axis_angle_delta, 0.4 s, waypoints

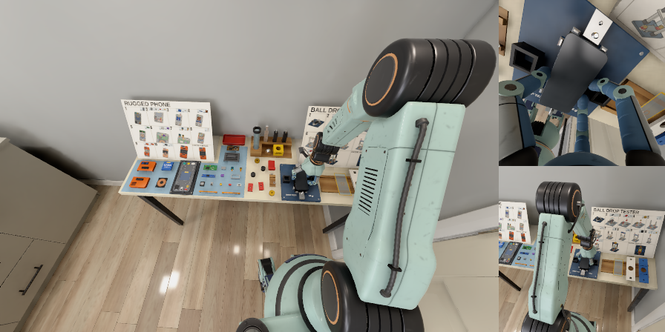R 395 -111 48, 0 0 -100, -17 -99 0, 48, tips 0 -58 146, 16 11 147, -16 11 147. Base. Camera 42 202 744, 54 -6 -84, -11 -99 0

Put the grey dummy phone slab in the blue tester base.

position: 0.0 0.0 -0.2; rotation: -0.73 -0.67 0.12 0.2; gripper: 3.3; thumb: 0.0 1.5 -0.1; index: -0.4 -0.9 -0.3; middle: 0.4 -0.9 -0.3
base: 0.0 0.0 0.0
